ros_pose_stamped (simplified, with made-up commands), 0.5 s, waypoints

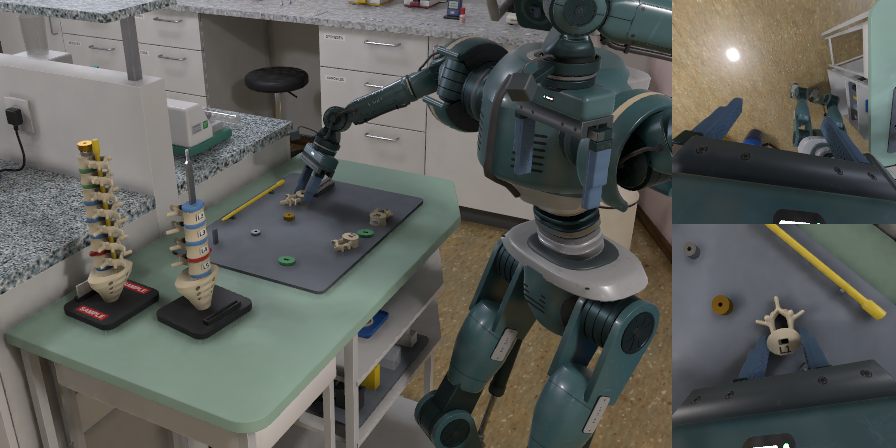R 207 -669 830, 48 -2 -88, -5 -100 0, 43. L 323 334 1261, 0 0 -100, 0 -100 0, 110. Base. Camera 954 999 1639, -40 -80 -44, -89 46 -2
right_pose: {position: {x: 0.2068, y: -0.6695, z: 0.8303}, orientation: {x: 0.969, y: -0.024, z: 0.248, w: 0.006}}
right_gripper: {position: 0.0429}
left_pose: {position: {x: 0.3226, y: 0.3344, z: 1.2613}, orientation: {x: 1.000, y: 0.000, z: 0.000, w: 0.000}}
left_gripper: {position: 0.1100}
base: {forward: 0.0000, left: 0.0000, turn_left: 0.000}

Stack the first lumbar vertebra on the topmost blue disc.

right_pose: {position: {x: 0.2911, y: -0.6001, z: 0.9487}, orientation: {x: 0.960, y: -0.141, z: 0.241, w: 0.034}}
right_gripper: {position: 0.0391}
base: {forward: 0.0000, left: -0.0001, turn_left: 0.000}
